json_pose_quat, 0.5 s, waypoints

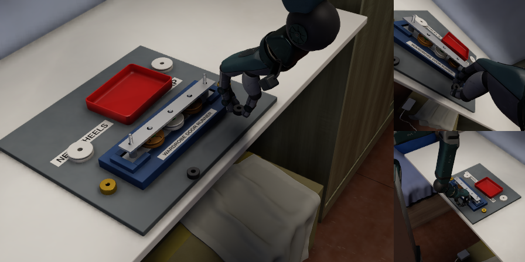R 203 -381 58, 1 -3 -100, 32 -95 3, 14, tips 15 32 124, 24 60 126, 7 62 125. Base. Camera 600 249 639, -34 -68 -65, -88 47 -3
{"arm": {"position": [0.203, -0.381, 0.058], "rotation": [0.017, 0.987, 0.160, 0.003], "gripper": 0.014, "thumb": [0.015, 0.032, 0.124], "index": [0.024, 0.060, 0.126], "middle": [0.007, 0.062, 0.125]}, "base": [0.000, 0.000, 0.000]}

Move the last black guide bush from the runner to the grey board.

{"arm": {"position": [0.201, -0.373, 0.027], "rotation": [0.017, 0.987, 0.159, 0.002], "gripper": 0.013, "thumb": [0.015, 0.031, 0.124], "index": [0.024, 0.061, 0.126], "middle": [0.007, 0.063, 0.125]}}
